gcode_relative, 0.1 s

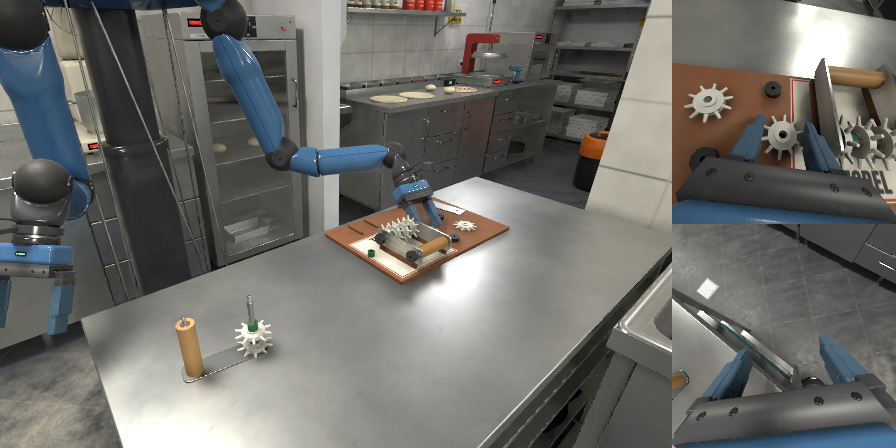R 397 -361 97, 35 -40 -85, -75 -66 0, 94. L 563 492 36, 72 -15 -67, -21 -98 0, 52. Base. Camera 1068 -338 509, -65 62 -45, 69 72 1

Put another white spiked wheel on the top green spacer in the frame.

T2 G91 G1 X0.0 Y0.0 Z0.0 A0.0 B0.0 C0.0 S32.3
